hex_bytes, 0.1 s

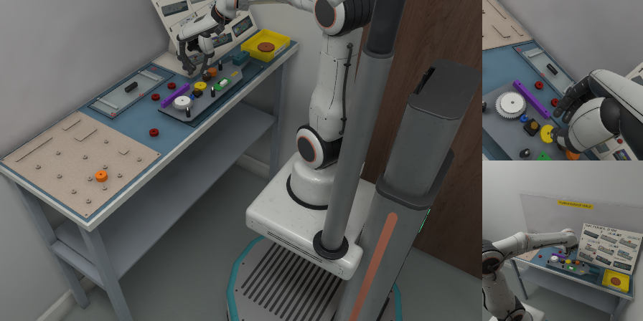R -141 778 1202, -1 100 0, -94 -1 33, 18, tips 21 47 177, 34 86 178, 9 87 178, -14 57 94, -30 56 84. Base. Camera 872, 0 70 71, 100 0 0

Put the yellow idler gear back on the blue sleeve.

800800800800800800C1D7FA73981A7F38BB81A7FA76C747800800800800800800800800800
